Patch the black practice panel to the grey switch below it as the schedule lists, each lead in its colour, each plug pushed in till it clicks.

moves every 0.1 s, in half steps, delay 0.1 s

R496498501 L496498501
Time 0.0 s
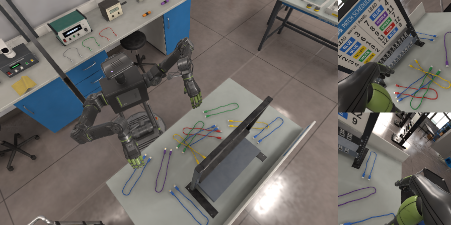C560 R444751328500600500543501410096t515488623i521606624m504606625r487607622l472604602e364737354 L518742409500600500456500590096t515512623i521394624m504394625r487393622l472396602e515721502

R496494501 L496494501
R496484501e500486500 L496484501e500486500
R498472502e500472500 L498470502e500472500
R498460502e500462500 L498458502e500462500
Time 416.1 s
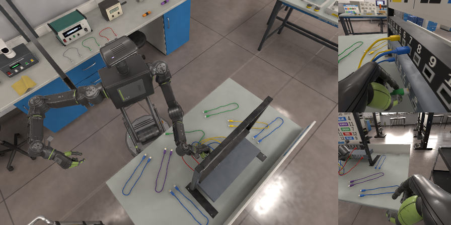C560 R360759328552577537559500419014t515526624i515567625m506544574r490540566l478539560e296727400 L548806337546579459429505429002t513467625i516441627m507457573r490459565l479460558e495786412

hold
hold
L504498499
L505498497
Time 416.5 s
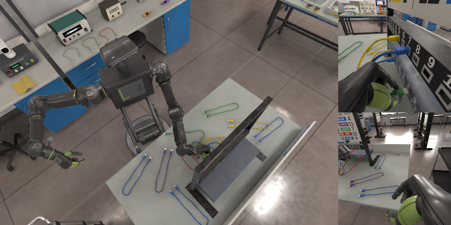C560 R360759328552577537559500419014t515526624i515567625m506544574r490540566l478539560e296727400 L549806337546579459429505430002t514467625i516441627m507457573r490459565l479460558e495785412

L505498495
L505498495
hold
hold
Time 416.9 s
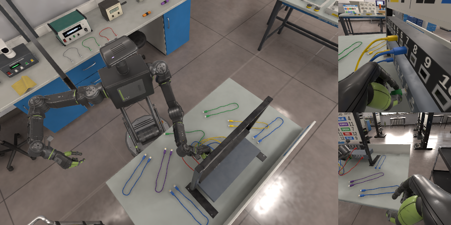C560 R360759328552577537559500419014t515526624i515567625m506544574r490540566l478539560e296727400 L549806336546579459429505429002t513466625i516441627m507457573r490459565l479460558e495784411

hold
L504498501
hold
L504498499
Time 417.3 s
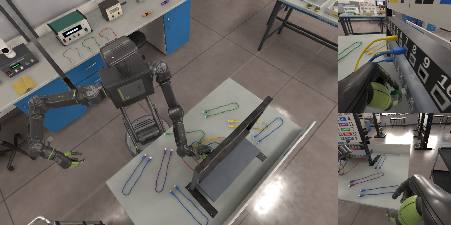C560 R360759328552577537559500419014t515526624i515567625m506544574r490540566l478539560e296727400 L549806335546579459429505429002t513466625i516441627m507457573r490459565l479460558e495784411

L502500498
hold
L502498500
hold
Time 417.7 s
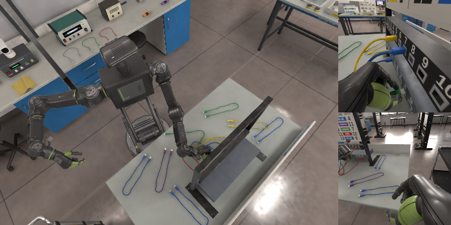C560 R360759328552577537559500419014t515526624i515567625m506544574r490540566l478539560e296727399 L550806335546579459429505429002t513466625i516441627m507457573r490459565l479460558e495784411

hold
hold
L505498497t503488497i502513496
L505498493t504477492i504524491m500500498r500500498l500500498
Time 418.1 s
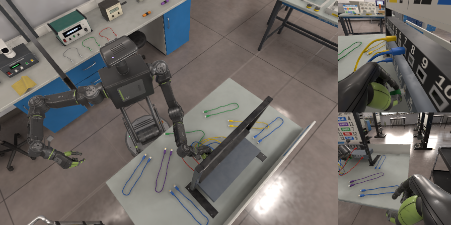C560 R360759328552577537559500419014t515526624i515567625m506544574r490540566l478539560e296727399 L550806335546579459429505429002t513466625i516441627m507457573r490459565l479460558e495784410

L506498489t506466485i507535483m500500497r500500497
L504500486t507465483i508538479m500500497l500500498
L505500483m500500497r500500497l500500498
L505500483m500500497r500500497l501499498
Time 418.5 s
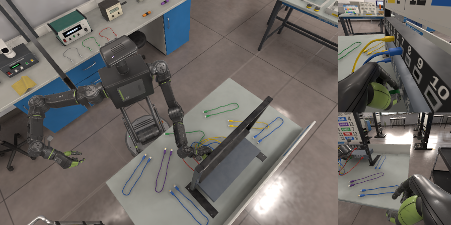C560 R360759328552577537559499419014t515526624i515567625m506544574r490540566l478539560e296727399 L550806334547579460430505429000t512463624i515441627m507457570r490459562l479460556e495782408

L507502481t507468484m500500497l501499498e508482487
L507502479t508469485i508539479m500500497r500499497l500499498e512480488
L507502479e510482489
L507504481t508469485m500500497r500499497l500500498e507486491
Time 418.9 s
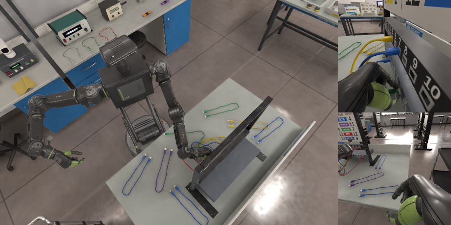C560 R360759329552577537559499419014t515526624i515567625m506544574r490540566l478539560e296727399 L551806332547579460430506428000t510460623i515438627m507456566r490459559l479459553e497779407

Le505490493
Lm500499498r500499498l500499498
L509504483
hold
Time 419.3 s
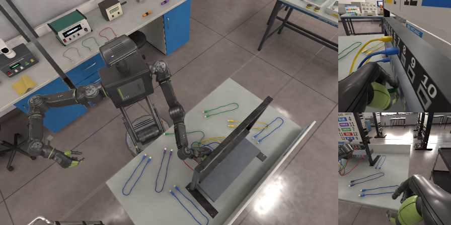C560 R360759329552577537559499419014t515526624i515567625m506544574r490540566l478539560e296727399 L551805332547579461431506428000t510459623i515437628m507456563r490457556l478458551e497778406

L508504485t509473487i508540481m500499499
L507502497t508477490i507537484
L506502511t506483493i505527490
L506502511t501493498i501509498m500501500
Lt499499499i500497500m500501501
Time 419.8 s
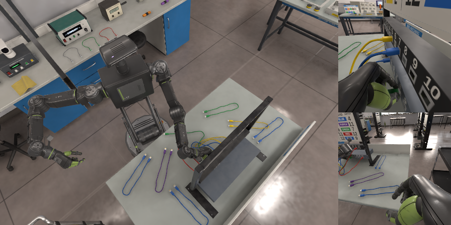C560 R360759328552577537558500419014t515526624i515567625m506544574r490540566l478539560e296727400 L551806333546579459430505429000t511462624i515440627m507455563r490457556l478458551e498781409

Lt499500499i499495500
L503502505t500502499i499493500
Lt502507500i499495499m500499503r500500503l500502504
Lt504508501i500499499m500501504r500501504l500501503
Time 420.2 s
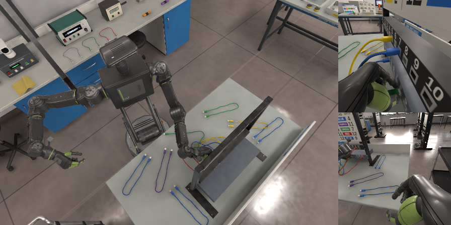C560 R360759328552577537559500419014t515526624i515567625m506544574r490540566l478539560e296727400 L551806333546579459429505429005t510465623i514434627m507456564r490457556l478458551e498781409

Lt506507501i501503499m500503506r500502507l501502506
Lt504502501i501504499m499501506r500501504l500500503
Lt501499500m499500505r499500504l500500503
Lt500498500m499499504r500500502l500500502
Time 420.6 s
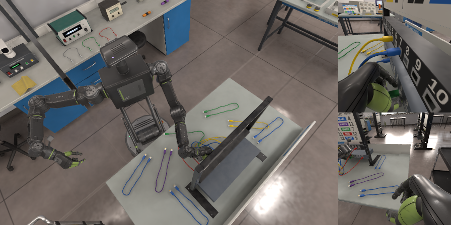C560 R360759328552577537559500419014t515526624i515567625m506544574r490540566l478539560e296727400 L552806334546579459429505429010t515471624i515435626m506457570r490459562l478460557e498781410

Lr500500502
Lm500499502r500500502
Lr500500502l501500501
L497500506496502501500r500501501
L493502509494506501500r500501501l500501501
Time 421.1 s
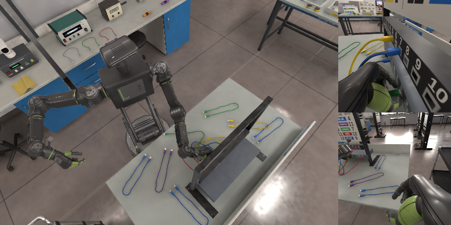C560 R360759328552577537559500419014t515526624i515567625m506544574r490540566l478539560e296727400 L551806333546578459429505430009t515470624i516436626m506456574r490459566l479460559e498782410

L490504513493508503500l500501501
L490502511493506503500
L495500507496504501500
L497498504498502500500
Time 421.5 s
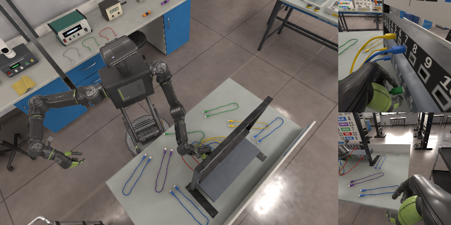C560 R360759328552577537559500419014t515526624i515567625m506544574r490540566l478539560e296727400 L549807335543577453426500433009t515470624i516436626m506456574r490460566l479461560e498786415

L500498502
Li499501500
Lt500496500
Li500501500
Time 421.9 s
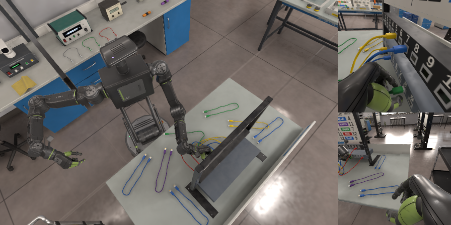C560 R360759328552577537559500419014t515526624i515567625m506544574r490540566l478539560e296727400 L549807335543577453426500433008t515469624i515436626m506456574r490460566l479461560e498786415

Lt500496500
Lt500496500
Lt500500499i500503499
Lt501496499i501509498m500500499r500500499l500500499
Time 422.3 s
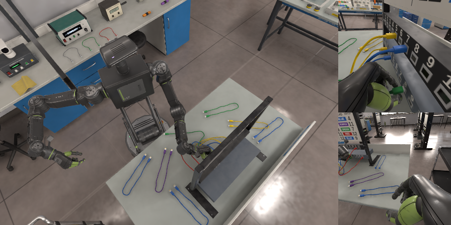C560 R360759328552577537559500419014t515526624i515567625m506544574r490540566l478539560e296727400 L549807335543577453426500433003t515464624i515436626m506456574r490460566l479461560e498786415

Lt501490497i502514496m500500497r500500497l501500497
Lt502484495i503518494
Lm500500497r500500497l501499497
Li503517494m500500497r500500497l501499497
Lm500500497r500500497
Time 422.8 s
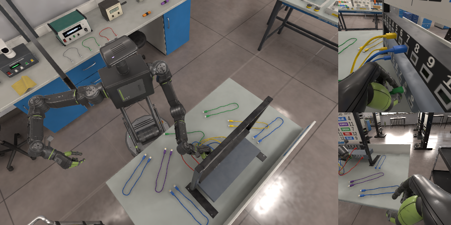C560 R360759328552577537559500419014t515526624i515567625m506544574r490540566l478539560e296727400 L549807335543577453426500433000t515463624i516440625m506456571r490460563l479461556e498786415

Lm500500497r500500497l500500498
Lm500500497r500500497l500500498
hold
Lm500500497r500499497l500499498
Lt502481493i503521492m500500497
L501498494t503472487i505530486
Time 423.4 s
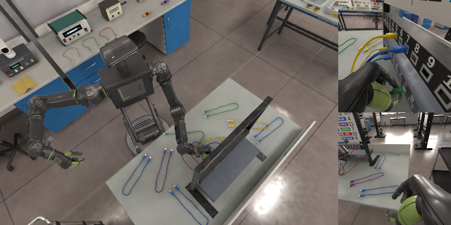C560 R360759328552577537559500419014t515526624i515567625m506544574r490540566l478539560e296727400 L549807335543577453426500433001t516463624i516440625m506456566r490460558l479460552e498786415

L500498488t503470485i506532484m500499498r499499499l500499499
L500498484t504470485
L503498482r500498499
L505498479
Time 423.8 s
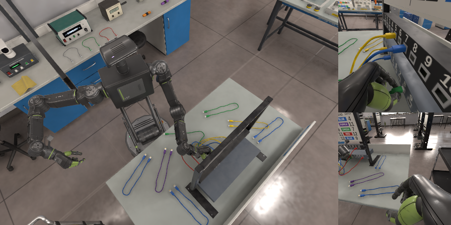C560 R360759328552577537559499419014t515526624i515567625m506544574r490540566l478539560e296727399 L549807334543577454426501432000t514461623i515438626m506455563r490459557l478459551e498784413

L508500477
L507500479
L507500481
hold
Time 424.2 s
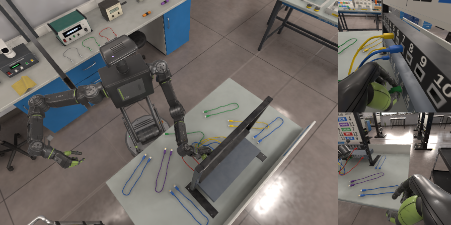C560 R360759328552577537559499419014t515526624i515567625m506544574r490540566l478539560e296727399 L550807333544577454427501432000t513459622i515437626m506455563r490457556l478459551e498783411

L502500484
hold
hold
L503500492
L502500498
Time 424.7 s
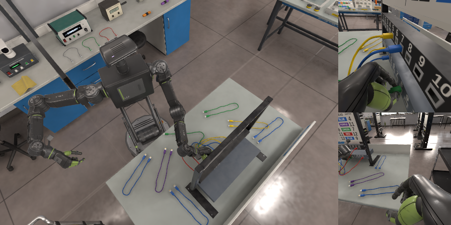C560 R360759329552577537559499419014t515526624i515567625m506544574r490540566l478539560e296727399 L550807333544577454427501432000t513459622i515437626m506455563r490457556l478459551e498783412

L503500505
L503500509
L501498508
L501498506
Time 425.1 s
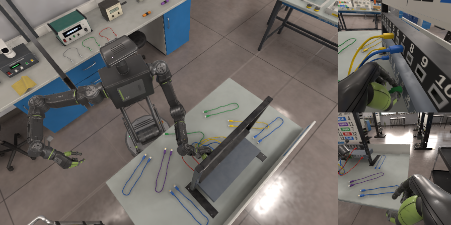C560 R360759328552577537558500419014t515526624i515567625m506544574r490540566l478539560e296727400 L550807333543577453426500433000t514460623i516438626m506455563r490457556l478459551e498785413

hold
hold
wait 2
L504498503
Lt502478490i504526489
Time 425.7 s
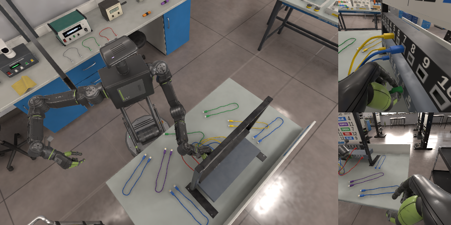C560 R360759328552577537559500419014t515526624i515567625m506544574r490540566l478539560e296727400 L550807334543577453426500433000t514461623i516439626m506455563r490457556l478459551e498785414

L504498503t501492497i501509497
Lt500501500i499499500
Lt500503500i499497500
Li499496500
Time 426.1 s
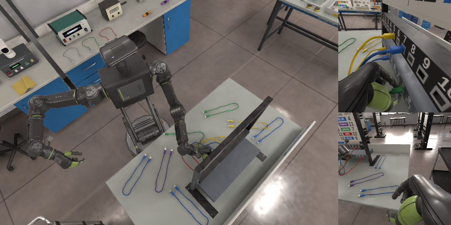C560 R360759328552577537559500419014t515526624i515567625m506544574r490540566l478539560e296727400 L550807334543577453426500433003t514464623i516437626m506455563r490457556l478459551e498785414

hold
Li499500500
Lt501500500i500501500
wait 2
L499494504
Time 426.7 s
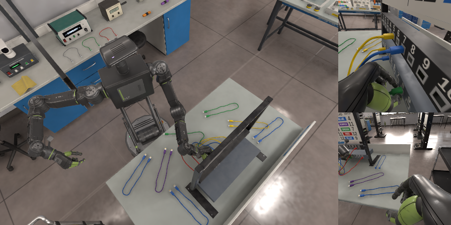C560 R360759328552577537559500419014t515526624i515567625m506544574r490540566l478539560e296727400 L550807334543577453426500433005t515465623i515435626m506455563r490457556l478459551e498785414

L495486507t500506500i500497500m500500502r500501502l500501501
L487474518t500507501m500502504r500501504l500501503
L477464529t500507501m500501508l500501503
L463460543m500501505r500501506l501501505e500520524
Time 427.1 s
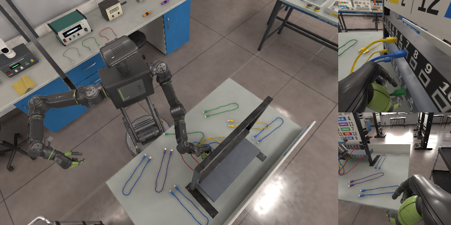C560 R360759328552577537559500419014t515526624i515567625m506544574r490540566l478539560e296727400 L547802337543577453425500433012t515471624i515432626m506456567r490458559l478460554e498787416

L451458555498498500500i499500499l500501503e497526530
L446462561t500501500i499501499m500500502r500501505l500500503
L447466559r499500502l500500502
L461474545m500500502r499500502
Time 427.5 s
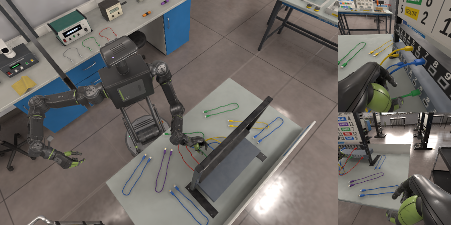C560 R360759328552577537559500419014t515526624i515567625m506544574r490540566l478539560e296727400 L536794349543576452426500433013t515473624i515433625m507457571r490460565l478460557e497793422

L476484527m500500502r500500501l501501502
L490492513m500500502e488506502
L497498506m500500502
hold
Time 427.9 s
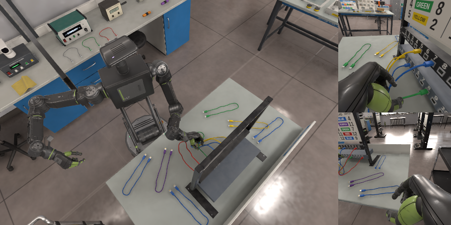C560 R360759328552577537559500419014t515526624i515567625m506544574r490540566l478539560e296727399 L533792352543577452426500433014t515473624i515433625m507457573r490460566l479461559e495794424

hold
L497488506500504500500
L494476511500512500500
L489464517500522500500e502508514
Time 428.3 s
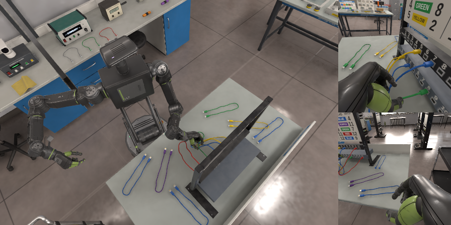C560 R360759328552577537559500419014t515526624i515567625m506544574r490540566l478539560e296727400 L532790353541577451423500436014t515473624i515433625m507457573r490460566l479461559e496794424

L487456522500528500500e501510518
L482464526498532500500e508512528
L482478528498536500500
L482496528500538500500
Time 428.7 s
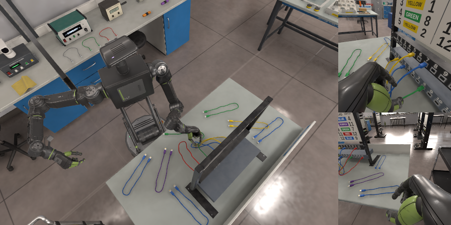C560 R360759328552577537559500419014t515526624i515567625m506544574r490540566l478539560e296727400 L528783357528576442410500456014t515473624i515433625m507457573r490460566l479461559e498797431

L482504526500536500500
L480510525500536500500
L480512525500536500500
L480512525500536500500
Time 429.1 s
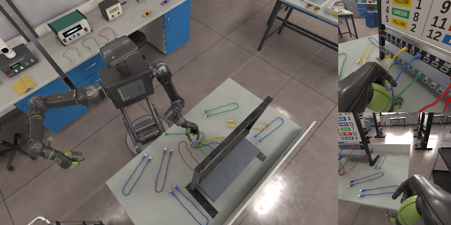C560 R360759328552577537559500419014t515526624i515567625m506544574r490540566l478539560e296727399 L523785362512576436402500482014t515473624i515433625m507457573r490460566l479461559e500801443

L482512524500536500500e520506566
L482514524500536500500
L482514524500538500500
L480516523500538500500
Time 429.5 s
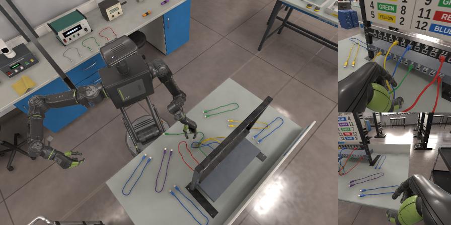C560 R360759328552577537559500419014t515526624i515567625m506544574r490540566l478539560e296727399 L518788367494576436400500510014t515473624i515433625m507457573r490460566l479461559e504802458

L480518523500536500500
L480522523500536500500
L480524523500536500500
L481524521500538500500
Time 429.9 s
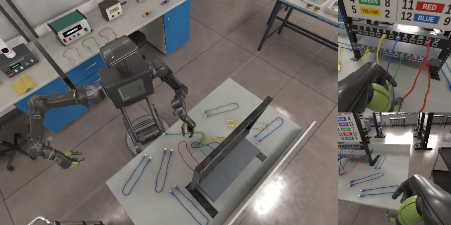C560 R360759328552577537559500419014t515526624i515567625m506544574r490540566l478539560e296727399 L512792372477577440407500536014t515473624i515433625m507457573r490460566l479461559e508800473

L481524521500538502500
L483524522500536502500
L481524521500536500500e534462558
L481526521500536500500
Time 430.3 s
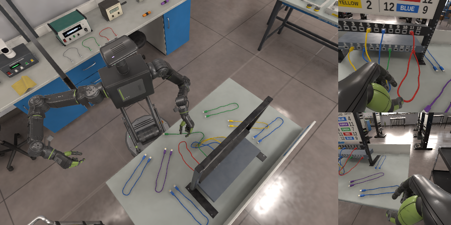C560 R360759328552577537559500419014t515526624i515567625m506544574r490540566l478539560e296727399 L507798377461577449420500561014t515473624i515433625m507457573r490460566l479461559e514793487

L481528521500538500500
L481534519500538500500
L479540521500536500500
L476542523500536500500
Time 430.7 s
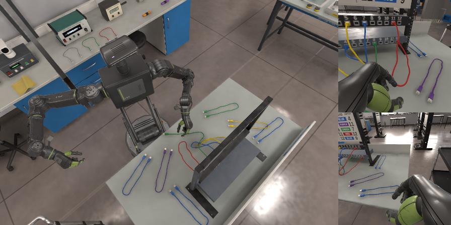C560 R360759328552577537559499419014t515526624i515567625m506544574r490540566l478539560e296727399 L502805381449577462440500580014t515473624i515433625m507457573r490460566l479461559e521784495

L474540524500536502500
L474536524500536502500
L472534526500538500500
L472530526500538500500
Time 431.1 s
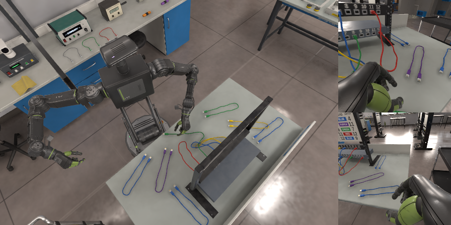C560 R360759328552577537559499419014t515526624i515567625m506544574r490540566l478539560e296727399 L496813387440577477464500593014t515473624i515433625m507457573r490460566l479461559e529774496

L474528526500536500500
L474526524500534500500
L474524522500532500500
L481516517500524500500
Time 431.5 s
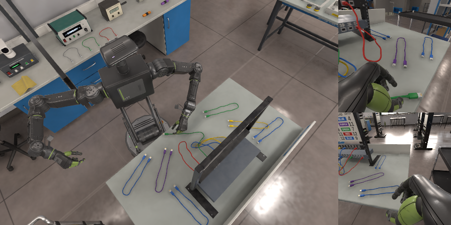C560 R360759328552577537559500419014t515526624i515567625m506544574r490540566l478539560e296727399 L490819393436577493489500599014t515473624i515433625m507457573r490460566l479461559e534770494

L488510510498516500500
hold
hold
hold
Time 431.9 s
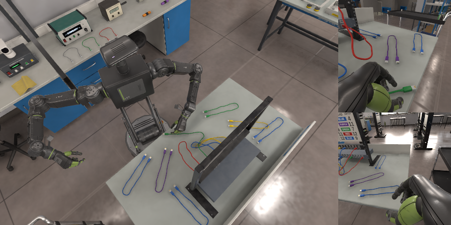C560 R360759328552577537559500419014t515526624i515567625m506544574r490540566l478539560e296727399 L488821394436577497496501600014t515473624i515433625m507457573r490460566l479461559e534771493

hold
hold
L500500500
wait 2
L502500500
hold
L500500500500502500500
L490504497502504500500
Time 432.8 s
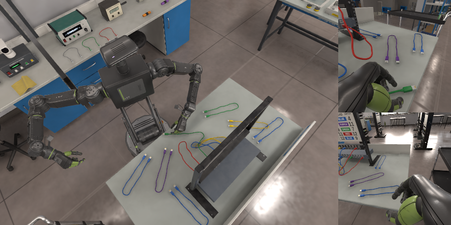C560 R360759328552577537559500419014t515526624i515567625m506544574r490540566l478539560e296727399 L488821394436577497497501600014t515473624i515433625m507457573r490460566l479461559e533771493

L477508490502506500500
L464514484500508500500
L458520482500510500500
L470522485500508500500
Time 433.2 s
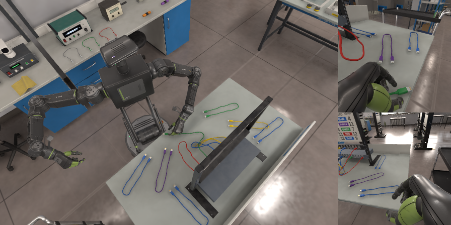C560 R360759328552577537559500419014t515526624i515567625m506544574r490540566l478539560e296727399 L481824392436577502503500600014t515473624i515433625m507457573r490460566l479461559e530778488

L485522494
L496520499
L502514502
L502506502
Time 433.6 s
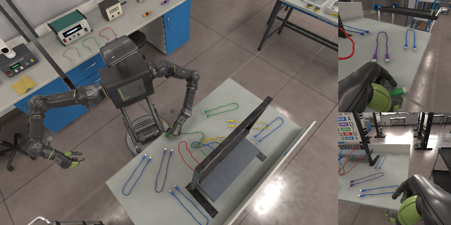C560 R360759328552577537559500419014t515526624i515567625m506544574r490540566l478539560e296727399 L479828390436577503504500600013t516473624i515433625m507457573r490460566l479461559e528781486

hold
Lt499501500
hold
Li500500501
L502500502
L502498502t499498500i500502500
Lt500492499i501507498m500500498r500500497l500499498
Li501508498m500500497l500500497
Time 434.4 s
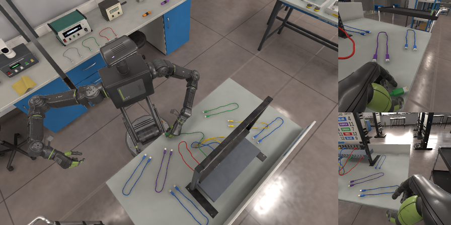C560 R360759328552577537559500419014t515526624i515567625m506544574r490540566l478539560e296727399 L479828391436577503504500600013t515473624i515434626m507457573r490460566l479461559e529781486

L500502500i501505499m500500497
L500504500t500497499i500503499m500500497r500500497l501500498
L502508502t500499500i500501500m500500497l501499498
L502510502t499499500m500500497r500500497
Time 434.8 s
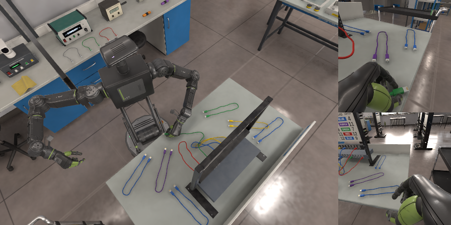C560 R360759328552577537559499419014t515526624i515567625m506544574r490540566l478539560e296727399 L479828390436577503504500600003t517467623i516440624m507457570r490460562l479461556e528781486

Lt498498500i500502500m500500497r500499498l500499498
Lt498497500r499499498
Li500503499m500499498r499499498l500499498
Lt497496499
